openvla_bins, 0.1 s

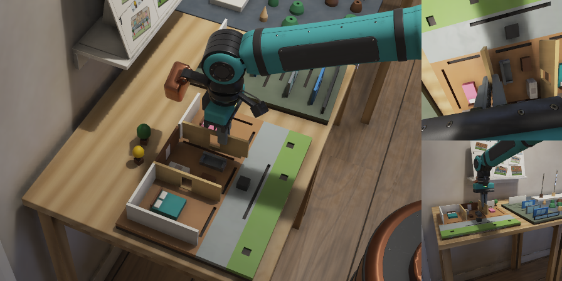R 28 -8 1314, 0 67 74, -39 68 -62, 5. Camera 1830, 5 -66 -75

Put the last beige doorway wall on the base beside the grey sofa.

127 129 129 128 128 128 1
